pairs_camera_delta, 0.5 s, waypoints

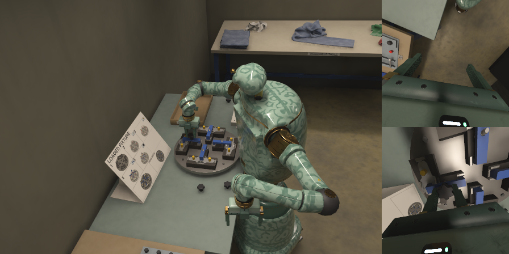R 1 47 1883, 9 79 60, 97 8 -25, 34. L 204 368 1273, 9 79 60, 99 -2 -11, 110. Base. Camera 2126, -9 -79 -61

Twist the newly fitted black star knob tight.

R: position x=+0 y=+0 z=+0 rotation rx=-0.5 ry=-4.3 rz=-3.3 grip=+14 | L: position x=+0 y=+0 z=+0 | base forward=+0 left=+0 turn_left=+0.0
